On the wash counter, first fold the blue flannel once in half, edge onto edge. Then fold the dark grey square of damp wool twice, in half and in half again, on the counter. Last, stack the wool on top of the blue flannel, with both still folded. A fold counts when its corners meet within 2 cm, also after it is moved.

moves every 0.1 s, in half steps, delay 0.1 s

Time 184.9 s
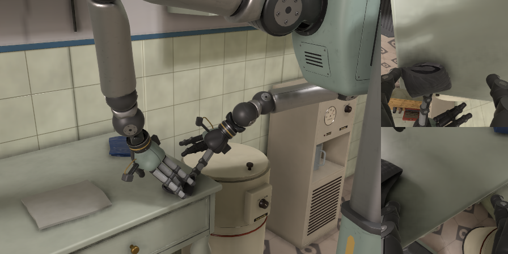C520 R500633523426567490483496598126t500425645i523601631m500574647r477603629e627576548 L480628486528588538420500560122t500571645i523398629m500431646r477399631e463495425

L506498513
L505498512
L506496513
L507496515
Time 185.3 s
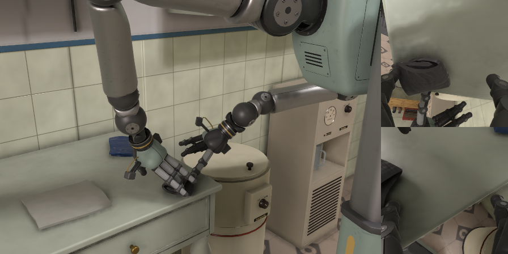C520 R499633523426567490483496598126t500425645i523601630m500574647r477603629e627576548 L481628489528588538420500560122t500571645i523398629m500431646r477399631e463496425

L508498512
L505498506
hold
hold
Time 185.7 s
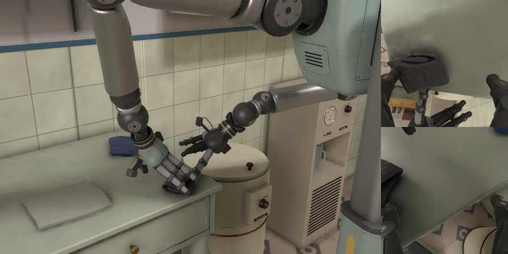C520 R499633523426567490483496598126t500425645i523601630m500574647r477603629e627576548 L481628491528588538420500560122t500571645i523398629m500431646r477399631e462498425

hold
hold
R504498499 L504498499
hold
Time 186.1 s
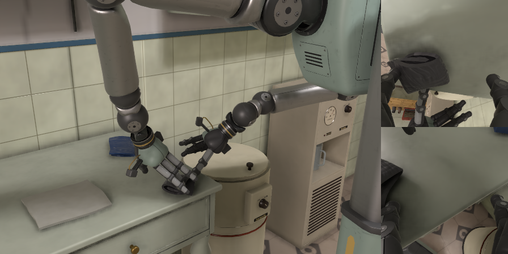C520 R499633523426567490483496598126t500425645i523601630m500574647r477603629e627576548 L481628491528588538420500560122t500571645i523398629m500431646r477399631e462498425

hold
hold
L504498505
L505498509497500500500
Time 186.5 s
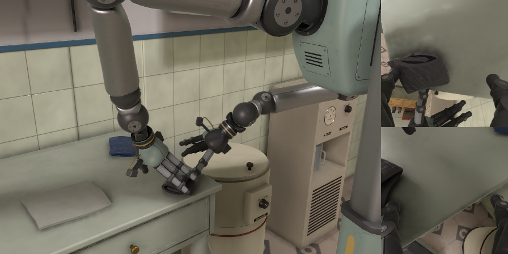C520 R500633523426567490483496598126t500425645i523601630m500574647r477603629e628576548 L482628492528588538420500560122t500571645i523398629m500431646r477399631e462498425

L505498512
L503498513
L505500512
L504500510
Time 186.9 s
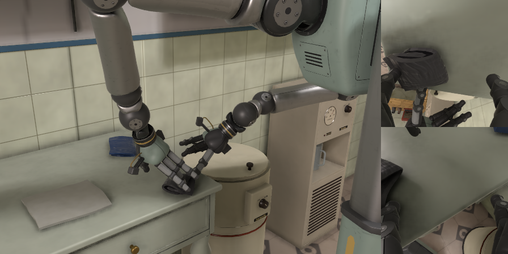C520 R500633523426567490483496598126t500425645i523601630m500574647r477603629e628576548 L482628494528589537420501560122t500571645i523398629m500431646r477399631e462499425

L502498506
hold
hold
hold
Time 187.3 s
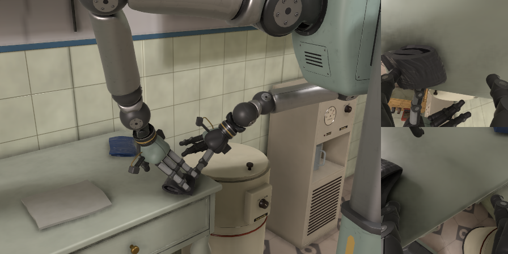C520 R500633523426567490483496598126t500425645i523601630m500574647r477603629e628576548 L482628495528589537420501560122t500571645i523398629m500431646r477399631e462500425

R519490507499502508500 L500484494
R536484511499504520500 L500472487503500500500
R544484505497506524500 L498472483
R540484492497508524500 L496480480
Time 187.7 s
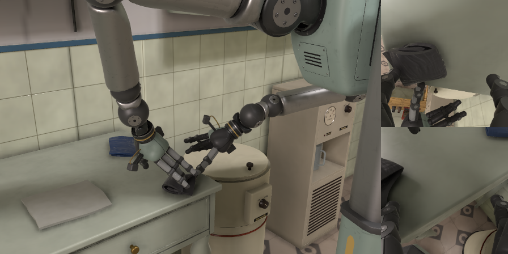C520 R505631524419558491486495599126t500425645i523602630m500574647r477603629e638578549 L482624494528588538420500560122t500571645i523398629m500431646r477399631e463495425

R534486476497510524500e554522483 L489488472
R531492465497510524500 L485492468
R523496459497508524500 L482494468
R516500457498506523500 L488498468
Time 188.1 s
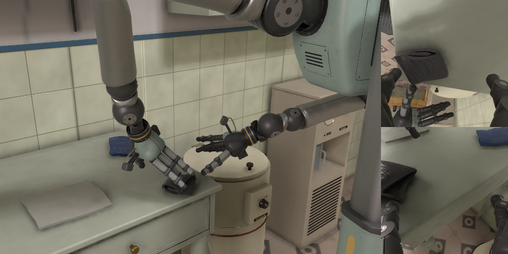C520 R511628518410543496493496600126t500425645i523602630m500574647r477603629e649584543 L478622487528588538420500560122t500571645i523398629m500431646r477399631e464490424

R506502455497506521500 L491502468
R496502459497506518500 L494506471
R496502471498504513500 L494512471
R499500490 L494514471
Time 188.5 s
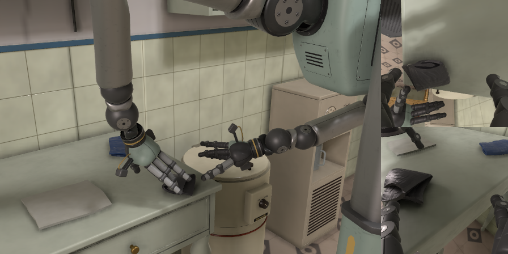C520 R511629510405531499497497600126t500425645i523602630m500574647r477603629e650589534 L476624481528588538420500560122t500571645i523398629m500431646r477399631e465489424

L498508483
L503502495
hold
hold
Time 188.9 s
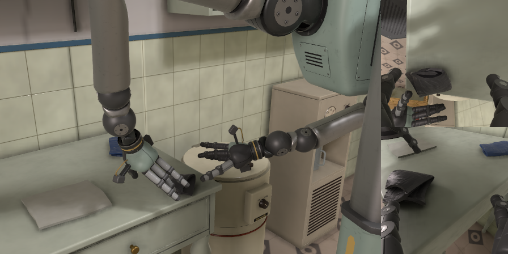C520 R511629510405531499498497600126t500425645i523602630m500574647r477603629e650589534 L476625479528588538420500560122t500571645i523398629m500431646r477399631e464490424

R491496492 L502498499
R478496484e472500495
R473498484503500500500
R473498487
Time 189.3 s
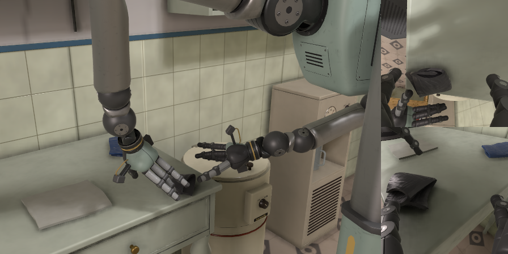C520 R507629508405531499498496600126t500425645i523602630m500574647r477603629e645589533 L475625479528588538420500560122t500571645i523398629m500431646r477399631e464490424

R475498490
R475496495
R472496501
R471496506
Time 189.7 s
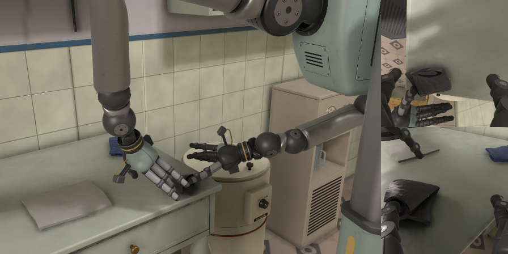C520 R500628507405531499498496600126t500425645i523602630m500574647r477603629e640589531 L476625479528588538420500560122t500571645i523398629m500431646r477399631e464490424

R480492507
R492486507
R500482506
R502482509e497492515
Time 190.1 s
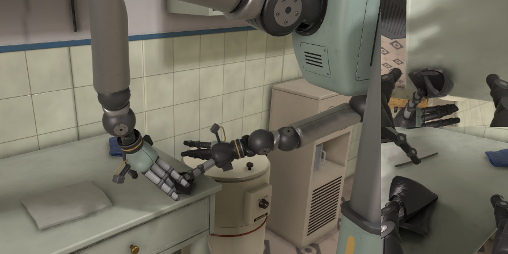C520 R497627508405531499498496600126t500425645i523602630m500574647r477603629e637589531 L475625479528588538420500560122t500571645i523398629m500431646r477399631e464490424

R501484510
R501484510
R502490506
hold
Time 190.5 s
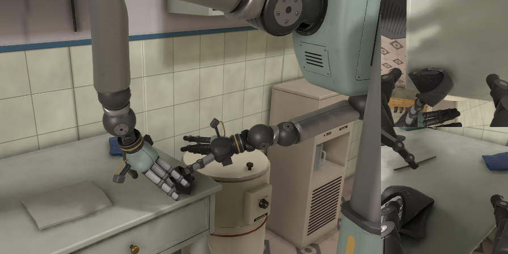C520 R497623510405531499498496600126t500425645i523602630m500574647r477603629e637587534 L475625479528588538420500560122t500571645i523398629m500431646r477399631e464490424

hold
hold
R510506494 L501490502500508503500t500496500m500504500r500498498
R516512488498500501500 L501480504500518503500t500493500m500508500
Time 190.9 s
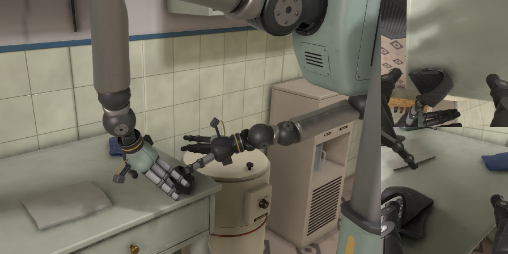C520 R497624510405531499498496600126t500425645i523602630m500574647r477603629e637587534 L476625479529588538420500561122t500571645i523398629m500431646r477399631e464490424

R518512487 L504478507498522501500t500490500m500510500
R521508490 L504478507497520503500t500490500m500510500
R522506492 L502480509497520503500t500492500m500510500
R524504495 L505482509498522501500t500494500m500511500
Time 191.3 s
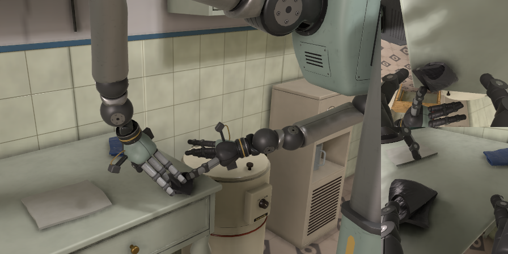C520 R501626508405530499498497600126t500425645i523602630m500574647r477603629e640589532 L475621480532589532431499572100t500560645i523398629m500443647r477400631e465487425

R526504496 L505484509498522501500t500494500m500512500
R527504498 L505484509498520501500t500493500m500512500
R526502496 L505486509498520501500t500492500m500512500
R526502499 L507488508497520503500t500492500m500512500
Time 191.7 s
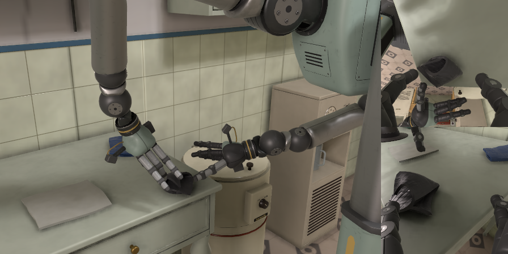C520 R507628507405530499498497600126t500425645i523602630m500574647r477603629e646589532 L476617483536590525445499583076t500552645i523398629m500458646r477400631e464486426

R524502497e516498510 L508492509497520503500t500491500m500512500
R526504499 L506496510498520501500t500491500m500512500
R525502502 L506496510498522501500t500491500m500512500
R526500499 L509496511500522503500t500491500m500512500
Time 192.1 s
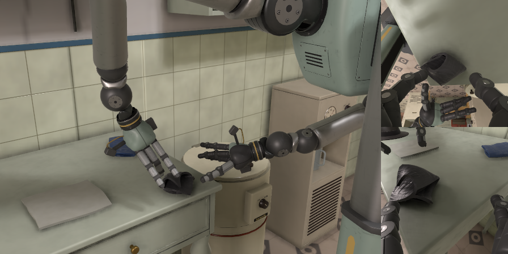C520 R512628507405530499498497600126t500425645i523602630m500574647r477603629e650589534 L477616485538591517459500591053t500543645i523398629m500472647r477400631e463489428

R527502501 L512498514500520503500t500491500m500505500e493528501
R524500500 L513500515500520503500t500490500m500505500
R516500500 L513500515500520503500t500489500
L513500515500522503500t500488500
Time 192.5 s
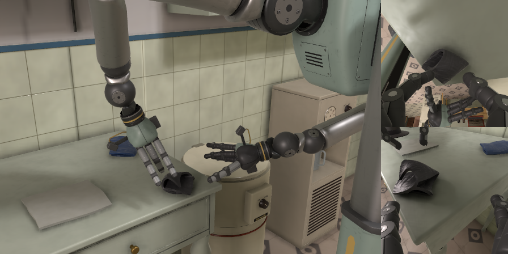C520 R516629508405530499498497600126t500425645i523602630m500574647r477603629e655589534 L479616488539592511474499596035t500533645i523398629m500480647r477400631e462494428

L514500517500522503500t500496499
L516500515498520501500t500495499i500502502m500508498r500499499
L519500516497520503500i500499500m500501500r500498498
L519500516498520504500t500495500m500499500
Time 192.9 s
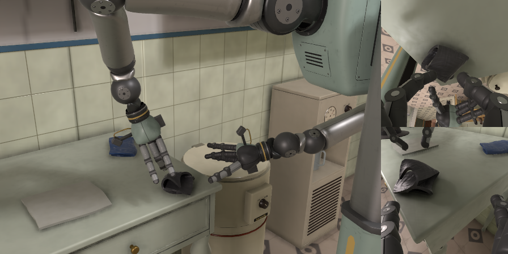C520 R516629508405530499498497600126t500425645i523602630m500574647r477603629e654589534 L482617491538592504489500599024t500526645i523398630m500484646r477400632e460503429

L517500514500520503500r500497497
L517500514500522503500t500498499m500502499
L518500511500522503500t500494498i500502502m500511496r500499499
L518502511500520503500t500500501i500499499m500499500r500497497
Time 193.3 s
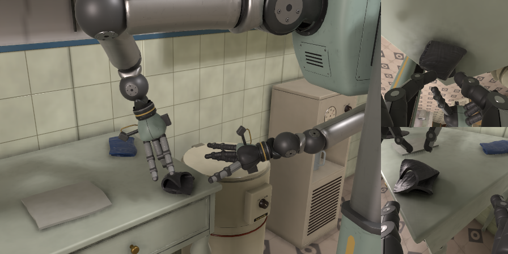C520 R516629508405530499498497600126t500425645i523602630m500574647r477603629e654589534 L485617494536593498506499600019t500522644i523398630m500485645r477401632e460515431

L518502508498520501500t500496499i500501500m500503499r500497498
L515502505498520501500t500500501i500498498m500493502r500496496
L515506503500520503500
L516512500500522503500t500501501e500526518
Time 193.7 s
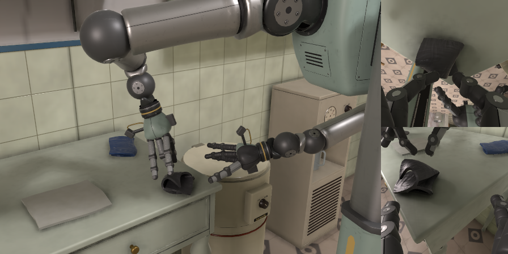C520 R516629508405530499498497600126t500425645i523602630m500574647r477603629e654589534 L488619496534594493521500598020t500520644i523400632m500483646r477399630e460526433

L517514498500522503500m500498501e499518520
L514514498501520502500i500497497
L510508496501512502500
hold
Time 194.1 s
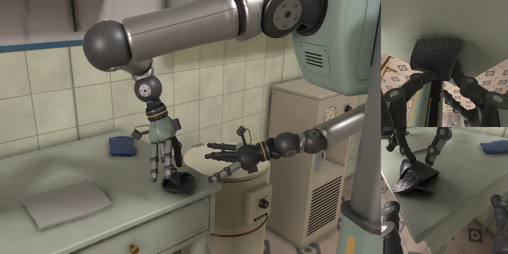C520 R516629508405530499498497600126t500425645i523602630m500574647r477603629e654589534 L490622496532594489534500594023t500521645i523400631m500481647r477398629e460529436

L503498497
hold
L503498500t500502500m500498500
L503492500t500505500m500495500
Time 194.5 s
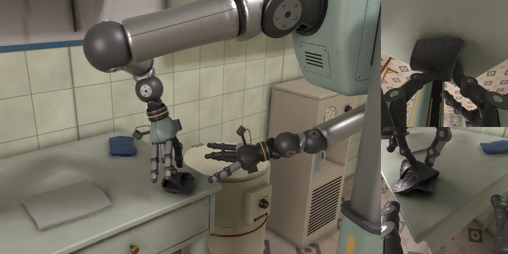C520 R516629508405530499498497600126t500425645i523602630m500574647r477603629e654589534 L490622496532594489534500594023t500521645i523400631m500480647r477398629e460529436

L502488499t500508500m500491500e497490503
L502486499t500511500m500489500e497488503
L502486499t500512500m500489500e497488503
L502488499t500512500m500488500e498492501
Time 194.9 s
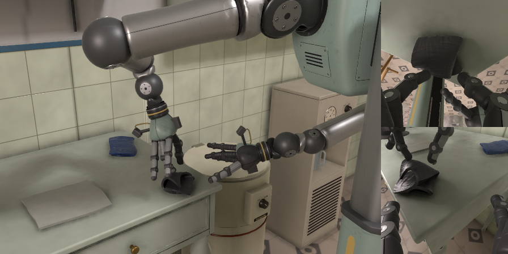C520 R516629508405530499498497600126t500425645i523602630m500574647r477603629e654589534 L490619496532594489534500594044t500531645i523400631m500470647r477398629e460526436

L503490500t500512500m500488500e498494504
L504492499496500501500t500513500m500488500e498502513
L504494499491500502500t500513500m500488500e499512520
L504496499491502502500t500513500m500488500e498512523
